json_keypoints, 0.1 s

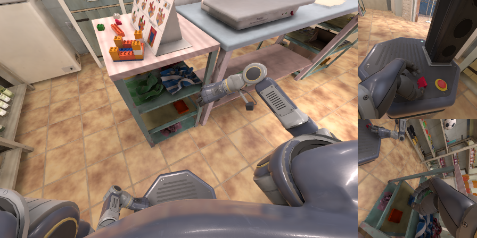R 458 -199 702, 43 7 -90, -17 99 0, 14, tips 15 32 124, 24 61 126, 6 61 125, -10 40 66, -22 39 59. L 24 182 294, -71 -11 -70, -16 99 0, 40, tips 15 -20 124, 24 -76 125, 6 -76 125, -10 -40 66, -21 -39 59. Base. Camera 100 -12 1156, 53 -9 -84, -17 -99 0
{"right": {"points": [406.0, -207.8, 810.4, 460.5, -215.8, 702.4, 454.8, -182.2, 702.4], "thumb": [15.0, 32.4, 124.4], "index": [23.9, 61.4, 125.7], "middle": [6.0, 61.5, 125.2], "ring": [-10.2, 40.2, 66.1], "little": [-21.6, 38.6, 59.5]}, "left": {"points": [108.2, 195.3, 378.3, 18.9, 211.9, 294.3, 28.3, 152.1, 294.3], "thumb": [15.1, -20.2, 124.2], "index": [23.6, -75.6, 125.4], "middle": [6.3, -75.7, 124.9], "ring": [-10.1, -40.1, 65.6], "little": [-21.3, -39.2, 59.1]}, "base": [0.0, 0.0, 0.000]}

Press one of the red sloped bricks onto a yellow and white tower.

{"right": {"points": [405.9, -207.7, 810.2, 460.5, -215.9, 702.2, 454.7, -182.1, 702.2], "thumb": [15.0, 32.3, 124.7], "index": [24.0, 61.8, 125.3], "middle": [6.1, 61.7, 125.3], "ring": [-10.2, 40.2, 66.2], "little": [-21.1, 39.3, 58.7]}, "left": {"points": [98.9, 193.7, 363.5, 9.6, 212.1, 279.2, 19.5, 148.8, 279.2], "thumb": [15.3, -17.0, 124.2], "index": [24.4, -76.4, 125.4], "middle": [6.3, -76.0, 124.9], "ring": [-10.1, -40.2, 66.6], "little": [-21.2, -39.1, 60.2]}}
